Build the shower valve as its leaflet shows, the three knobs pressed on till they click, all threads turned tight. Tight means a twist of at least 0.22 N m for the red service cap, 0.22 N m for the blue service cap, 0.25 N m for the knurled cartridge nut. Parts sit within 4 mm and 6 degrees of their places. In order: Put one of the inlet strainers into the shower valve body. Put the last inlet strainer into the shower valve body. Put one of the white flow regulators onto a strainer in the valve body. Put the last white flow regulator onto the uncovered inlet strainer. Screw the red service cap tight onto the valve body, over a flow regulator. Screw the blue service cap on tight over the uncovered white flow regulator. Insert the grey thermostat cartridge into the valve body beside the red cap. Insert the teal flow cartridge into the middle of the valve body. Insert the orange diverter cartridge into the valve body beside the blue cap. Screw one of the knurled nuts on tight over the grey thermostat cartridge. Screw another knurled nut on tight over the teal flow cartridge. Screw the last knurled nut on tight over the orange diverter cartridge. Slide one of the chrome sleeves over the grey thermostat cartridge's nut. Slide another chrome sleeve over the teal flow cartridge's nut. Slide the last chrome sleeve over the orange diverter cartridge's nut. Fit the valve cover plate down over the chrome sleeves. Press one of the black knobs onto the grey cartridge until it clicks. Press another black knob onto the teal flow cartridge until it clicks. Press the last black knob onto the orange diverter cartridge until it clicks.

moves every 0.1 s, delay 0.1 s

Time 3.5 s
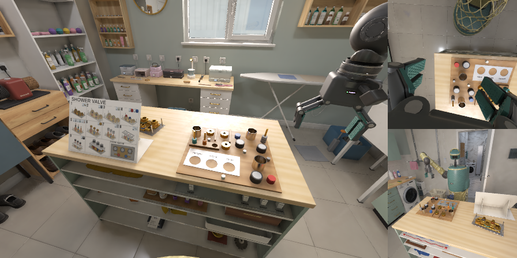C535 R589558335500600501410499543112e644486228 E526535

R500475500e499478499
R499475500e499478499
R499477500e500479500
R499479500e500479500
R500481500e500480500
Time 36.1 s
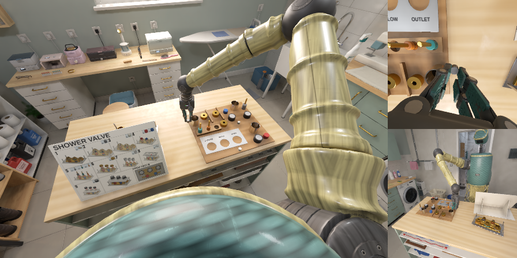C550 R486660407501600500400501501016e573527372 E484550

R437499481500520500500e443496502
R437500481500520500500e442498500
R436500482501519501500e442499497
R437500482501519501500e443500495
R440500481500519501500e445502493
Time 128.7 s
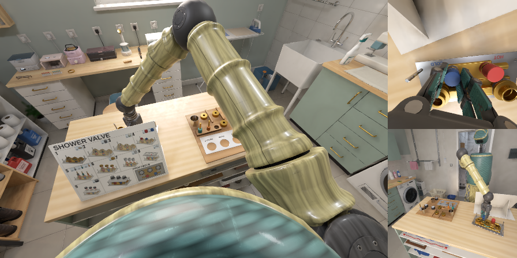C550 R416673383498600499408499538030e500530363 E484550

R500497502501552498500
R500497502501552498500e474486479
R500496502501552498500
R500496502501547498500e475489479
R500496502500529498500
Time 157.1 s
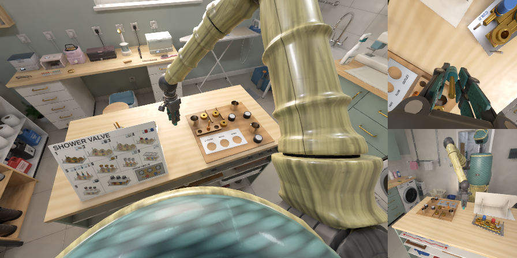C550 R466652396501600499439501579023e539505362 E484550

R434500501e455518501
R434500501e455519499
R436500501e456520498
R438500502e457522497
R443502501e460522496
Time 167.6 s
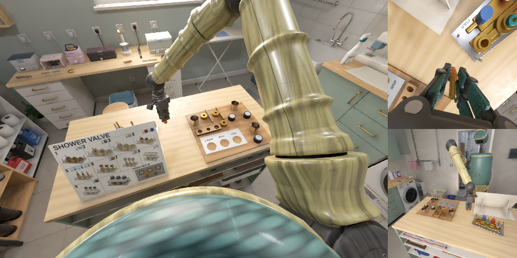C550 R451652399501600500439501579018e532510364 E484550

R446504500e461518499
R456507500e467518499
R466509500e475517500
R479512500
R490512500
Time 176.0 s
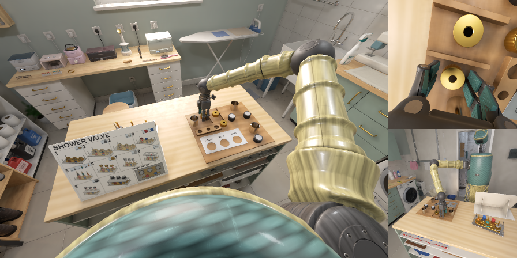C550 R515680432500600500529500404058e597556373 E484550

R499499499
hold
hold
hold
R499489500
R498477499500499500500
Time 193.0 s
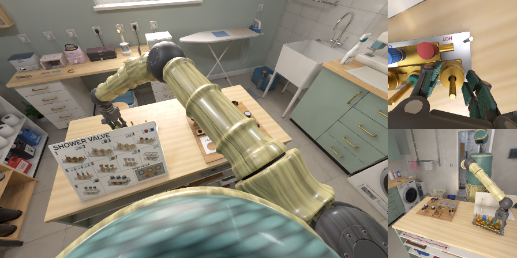C550 R383671394500600500402500522057e481552358 E484550

R500501500500446500500e508512508
R500500501500446500500
R500501499500446499500e507514507
R499500499500446499500
R500500500499447500500
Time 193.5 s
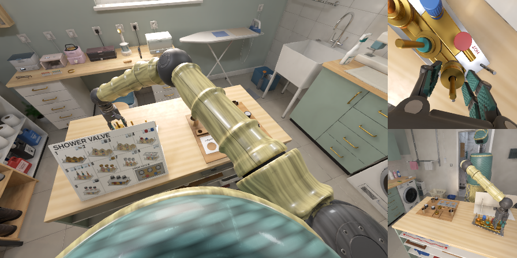C550 R383671394500600500429500430057e486558362 E484550

R500500499499446500500e507512506
R500500499499447500500
R500500499499447500500
R500500500500446500500e505509504
R500500500500446500500
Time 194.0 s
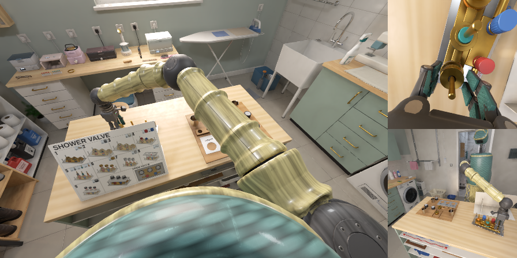C550 R383671394500600499521499402057e489563364 E484550

R500500500499446500500e505509503
R500500500499447500500e506509503
R500500499500447500500
R500500500500448500500e504509503
R500500499500449500500
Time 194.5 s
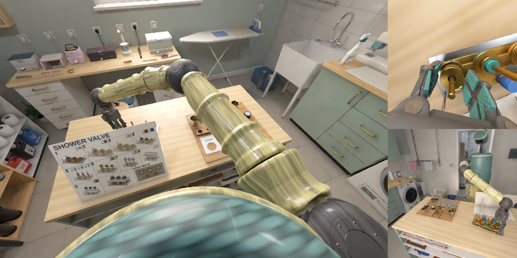C550 R383671394500600500593500464057e492568366 E484550

R500501500499449500500e504509502
R500500500499449500500
R500500500500449500500e503506502
R499499499500464500500
R500500499500485500500
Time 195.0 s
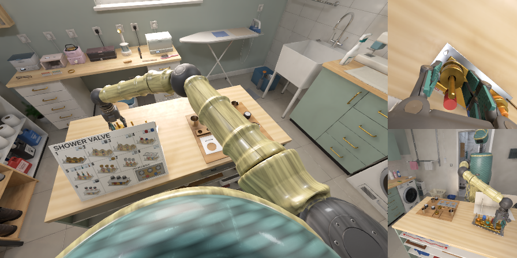C550 R383671394500600500585500553057e494572367 E484550

R500500500500497500500
R500500500500500500482
hold
hold
hold
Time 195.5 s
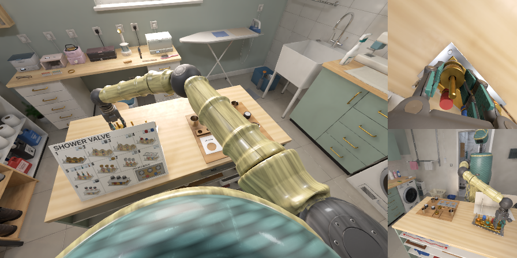C550 R383671394500600500581500559047e494573367 E484550

hold
R500500499500515500500
R500500499500536500500e497497499
R500500499501548500500
R500500500501551500500e497494498
R500499500501551500500
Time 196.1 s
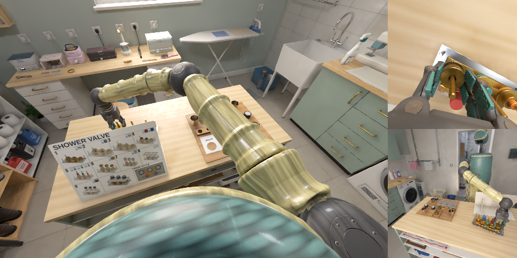C550 R383670394500600500598500519047e493570367 E484550

R500499500501552500500e497493498
R500499500501552500500
R501499500501553500500e497494499
R501499500501554500500
R501499500501554500500
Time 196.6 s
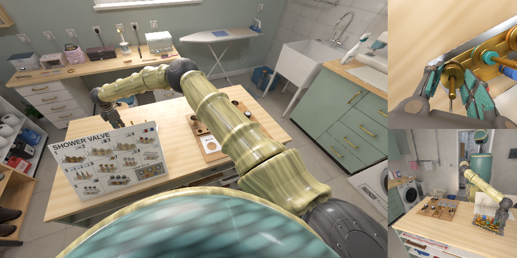C550 R383671394500600500571500430047e491567366 E484550

R501499500501553500500e495491497
R501499500501553500500
R501499500502554500500e494488496
R501498500502554499500
R501498500502554499500e492489495
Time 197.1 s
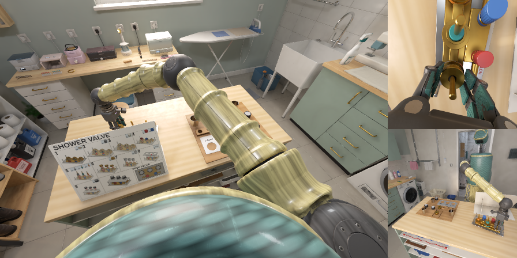C550 R383671394499600499480499402047e489563364 E484550

R501498500502554499500
R501498500502554499500
R501498500502554499500e490487493
R501498500501554499500
R501498500501554499500
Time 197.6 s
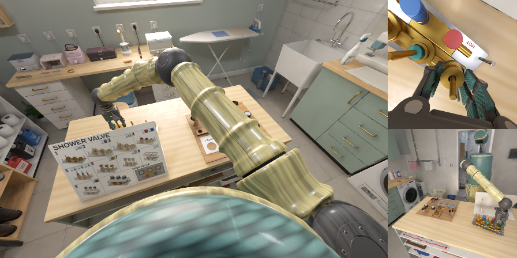C550 R383671394499600499406498465047e485557361 E484550

R501497500501554498500e488486489
R500497500501553498500
R500497500501554499500e488489490
R500497500501554499500
R501497500500554499500
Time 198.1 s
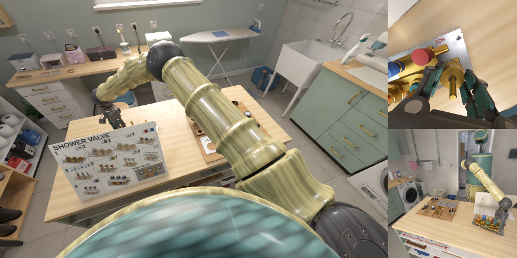C550 R383671394499600500420499560047e480551357 E484550

R500497500500554499500e487490488
R500496501500544499500
R500496501500522499500
R500496501500506500500
hold
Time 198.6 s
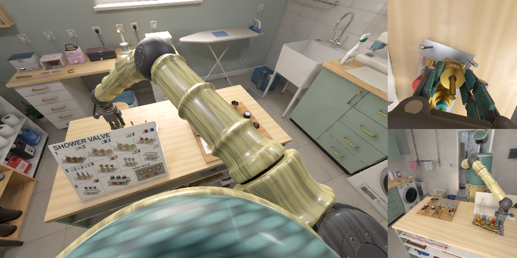C550 R383672394500600500487500599047e474547351 E484550

hold
R500496501500500500510
R500496501500499500509
R500497500500499500500
hold
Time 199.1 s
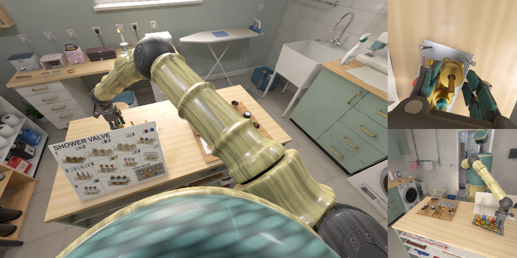C550 R383671395500600500488500599057e474546351 E484550

R500501499500490500500
R500500500500470500500
R501500500500454500500e511510512
R501501500499448499500
R500501500499448499500e512512510
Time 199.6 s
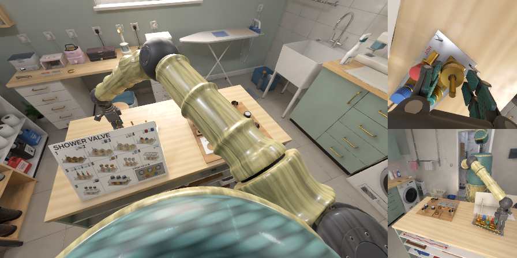C550 R383671394500600500443500582056e477548354 E484550

R500500499499448500500
R500500499499447500500e513511510
R501500500500447500500
R500501500500448500500e511511508
R499500500499448500500
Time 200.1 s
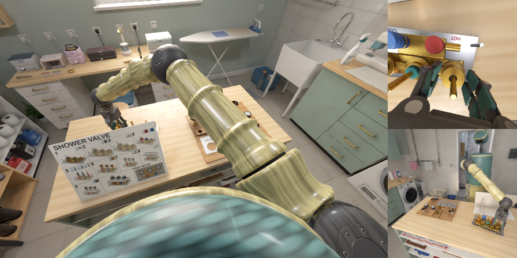C550 R383671394500600500400500498056e482554359 E484550

R500500499499448499500
R500500499500448500500e509511507
R500500499500448500500
R500500500499448500500
R500500500499448500500e506511505
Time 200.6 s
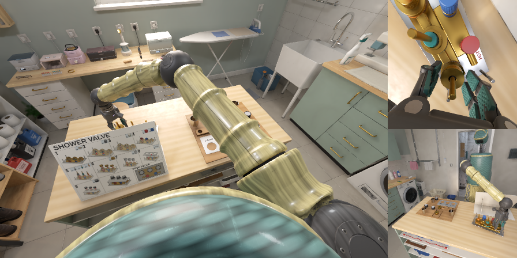C550 R383671394500600500445500416056e487560363 E484550

R500500499499448500500
R500501499500448500500e505510504
R500500500500447500500
R500500500500448500500e506510504
R499499500500448500500
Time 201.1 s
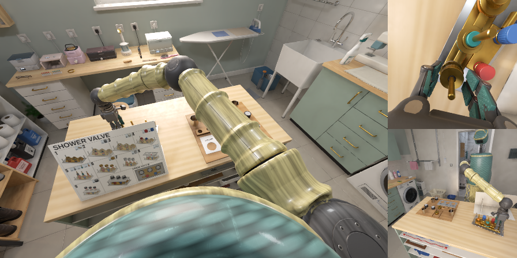C550 R383671394500600500539500408056e490565365 E484550

R500501499499448499500
R500500500499448499500e504507501
R500500500500447500500
R500500500500447500500e506509503
R501500500499448500500
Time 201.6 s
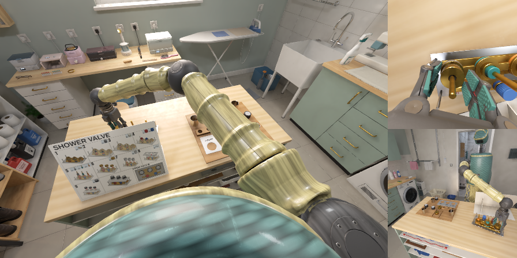C550 R383671394500600500598500481056e492569366 E484550

R500500499499448500500
R499499500500448500500e503506502
R499500499499448500500
R500500500499458500500
R500500500500478500500
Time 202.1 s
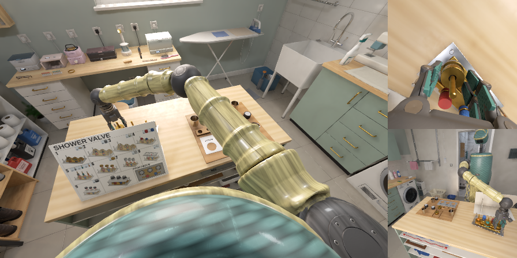C550 R383671394500600500572500569056e494573367 E484550

hold
R500500499
R500500499500500500482
hold
hold
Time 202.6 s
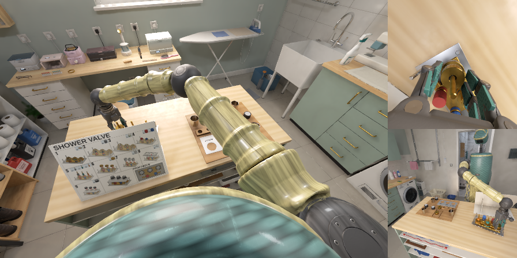C550 R383671394500600500564500577048e494573367 E484550

hold
R500500499500510500500e501502501
R500500499500530500500
R500500500500545500500e498498500
R500500500501550500500
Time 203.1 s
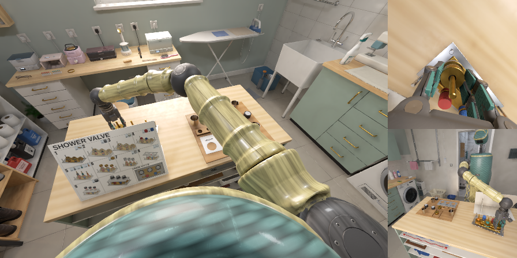C550 R383670394500600500583500556047e494572367 E484550

R500500500501551500500e497493498
R500499500501551500500
R500499500501551500500e498495499
R500499500501551500500
R501499500501552500500
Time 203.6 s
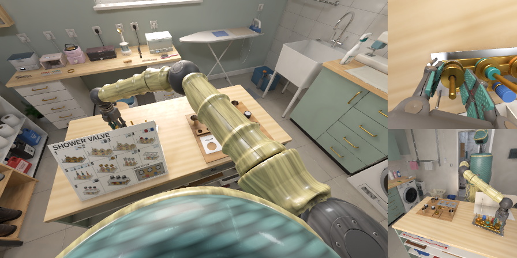C550 R383671394500600500594500465047e492570366 E484550

R501499500501553500500e496492498
R501499500501554500500
R501499500501554500500
R501499500501554500500e495491497
R501499499501553500500
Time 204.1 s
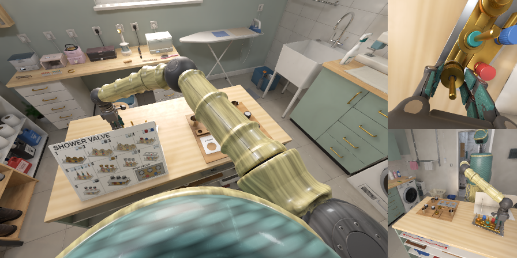C550 R383671394500600499522499402047e490565365 E484550

R501499499501554500500e496490497
R501498499502554500500
R501498500502554499500e492489495
R501498500501554499500
R501498500501554500500
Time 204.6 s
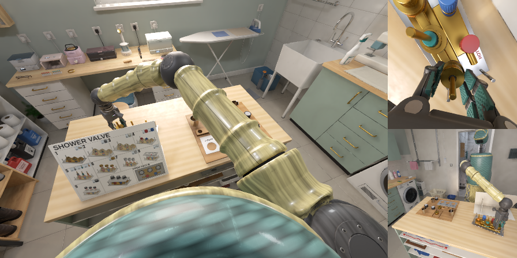C550 R383671394500600499430499429047e487561363 E484550

R501498500501554500500e493487494
R501498500501555500500
R500498500500556500500e490488492
R500498500500558500500
R500498500501557500500e490488491
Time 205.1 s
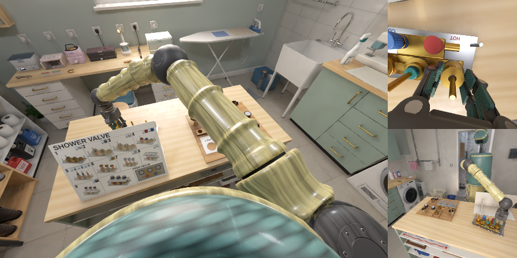C550 R383671394499600500402500519047e483555359 E484550

R501498500501557499500
R501498499500556500500
R501498500500553500500e488490490
R500498500499534499500
hold
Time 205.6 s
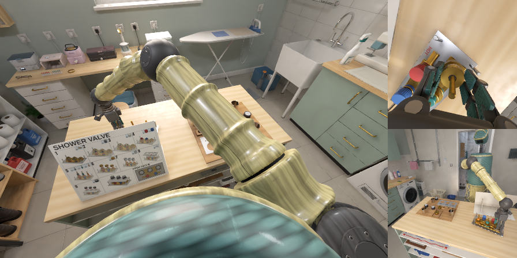C550 R383671394500600499458501591048e477549354 E484550

hold
R500499499501501500500
hold
hold
R500499499500509500500
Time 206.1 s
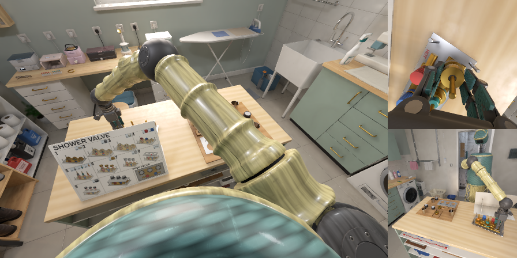C550 R383671394500600500463500593047e476548353 E484550

R500499499500515500500
R500499499500512500500
hold
hold
R500499499500502500511
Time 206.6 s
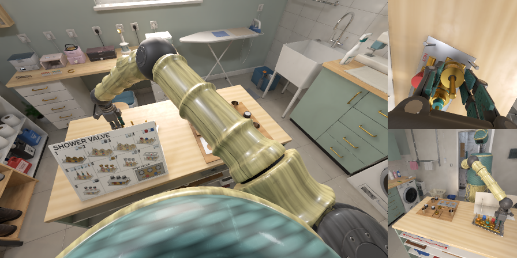C550 R383671394500600500476500597046e475547352 E484550

hold
hold
hold
hold
hold
R501488500e505493502
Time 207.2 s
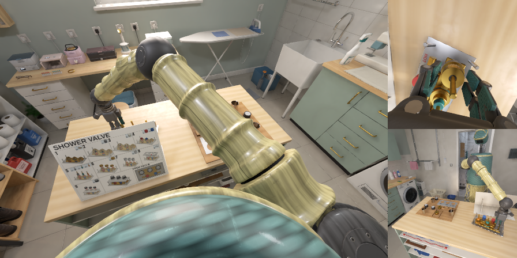C550 R383671394500600500478500598058e475547352 E484550

R502476500500499500500
R509464503500494501500
R519458504500488500507
R534460509500480500500e537464512
R546469512499472500500e549471519
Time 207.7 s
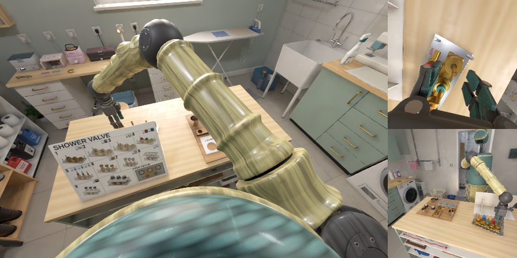C550 R387657395500600500469499595061e481536353 E484550

R556482515499466499500e555480523
R560491516499464499500e557487523
R561497516499463499500e559493522
R561499516499462499500e559497520
R561500516499462499500e559500518
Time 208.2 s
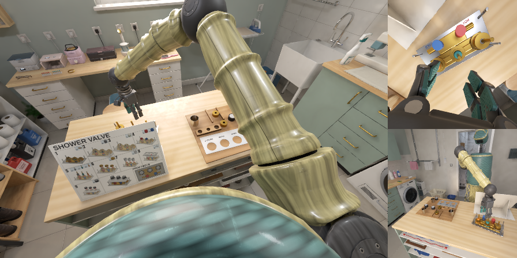C550 R415648404499600501421499561065e510525364 E484550

R561500516499463499500e559502515
R560501515499463499500e559503512
R560501515499463499500e559505510
R559500515499463500500e558506507
R560500515499463500500e558508504
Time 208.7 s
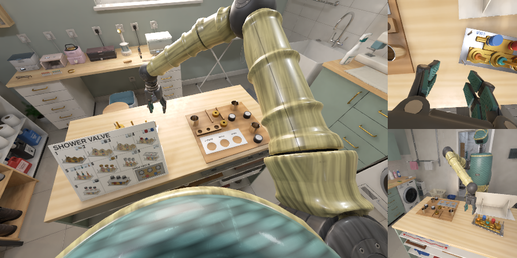C550 R447648413500600501400500495065e542526372 E484550

R560500515499463499500e557510502
R559500516499463499500e556512500
R559500515499463499500e554511497
R559500515499464500500e553511494
R559500515500463500500e552511492
